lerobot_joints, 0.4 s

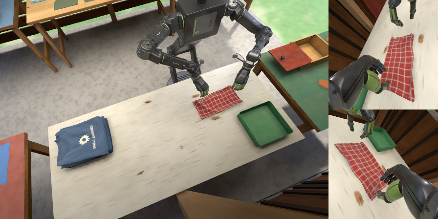R joints 107 52 -125 121 54 -41 59, 457 -158 138, 0 0 -100, 88 47 0, 32, tips 15 23 124, 21 70 125, 4 70 125, -13 70 122, -28 72 109. L joints 60 39 -63 103 64 -64 7, 499 89 131, 0 1 -100, -65 76 1, 31, tips 15 -23 124, 21 -70 125, 4 -70 125, -13 -70 122, -28 -72 109. Torso joints 443. Base. Camera 953 -585 1138, -42 12 -90, 36 93 -4
{"right_j1.pos": 106.7, "right_j2.pos": 51.7, "right_j3.pos": -124.9, "right_j4.pos": 120.5, "right_j5.pos": 53.7, "right_j6.pos": -40.7, "right_j7.pos": 59.1, "right_grip.pos": 33, "right_thumb_x.pos": 15.1, "right_thumb_y.pos": 23.2, "right_thumb_z.pos": 124.1, "right_index_x.pos": 21.0, "right_index_y.pos": 70.3, "right_index_z.pos": 125.1, "right_middle_x.pos": 4.1, "right_middle_y.pos": 69.8, "right_middle_z.pos": 125.3, "right_ring_x.pos": -12.6, "right_ring_y.pos": 70.4, "right_ring_z.pos": 121.6, "right_little_x.pos": -27.9, "right_little_y.pos": 71.9, "right_little_z.pos": 109.3, "left_j1.pos": 59.6, "left_j2.pos": 39.5, "left_j3.pos": -63.5, "left_j4.pos": 103.2, "left_j5.pos": 64.0, "left_j6.pos": -64.2, "left_j7.pos": 7.4, "left_grip.pos": 33, "left_thumb_x.pos": 14.9, "left_thumb_y.pos": -23.5, "left_thumb_z.pos": 124.2, "left_index_x.pos": 20.7, "left_index_y.pos": -69.6, "left_index_z.pos": 125.3, "left_middle_x.pos": 4.0, "left_middle_y.pos": -70.1, "left_middle_z.pos": 125.2, "left_ring_x.pos": -12.7, "left_ring_y.pos": -70.2, "left_ring_z.pos": 121.7, "left_little_x.pos": -28.0, "left_little_y.pos": -72.1, "left_little_z.pos": 109.3, "t1.pos": 442.8, "forward.pos": 0.0, "left.pos": 0.0, "turn_left.pos": 0.0}

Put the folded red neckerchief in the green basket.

{"right_j1.pos": 105.6, "right_j2.pos": 51.8, "right_j3.pos": -123.0, "right_j4.pos": 115.9, "right_j5.pos": 69.6, "right_j6.pos": -33.2, "right_j7.pos": 32.1, "right_grip.pos": 33, "right_thumb_x.pos": 14.7, "right_thumb_y.pos": 23.2, "right_thumb_z.pos": 124.0, "right_index_x.pos": 21.0, "right_index_y.pos": 70.5, "right_index_z.pos": 125.3, "right_middle_x.pos": 4.0, "right_middle_y.pos": 70.2, "right_middle_z.pos": 125.4, "right_ring_x.pos": -12.7, "right_ring_y.pos": 70.2, "right_ring_z.pos": 121.6, "right_little_x.pos": -28.0, "right_little_y.pos": 72.0, "right_little_z.pos": 109.3, "left_j1.pos": 62.5, "left_j2.pos": 35.0, "left_j3.pos": -63.6, "left_j4.pos": 94.1, "left_j5.pos": 71.6, "left_j6.pos": -64.3, "left_j7.pos": -5.8, "left_grip.pos": 33, "left_thumb_x.pos": 14.6, "left_thumb_y.pos": -22.9, "left_thumb_z.pos": 124.8, "left_index_x.pos": 20.6, "left_index_y.pos": -69.7, "left_index_z.pos": 125.3, "left_middle_x.pos": 4.0, "left_middle_y.pos": -70.2, "left_middle_z.pos": 125.2, "left_ring_x.pos": -12.5, "left_ring_y.pos": -70.9, "left_ring_z.pos": 122.0, "left_little_x.pos": -27.9, "left_little_y.pos": -72.2, "left_little_z.pos": 109.2, "t1.pos": 443.4, "forward.pos": 0.0, "left.pos": 0.0, "turn_left.pos": 0.0}
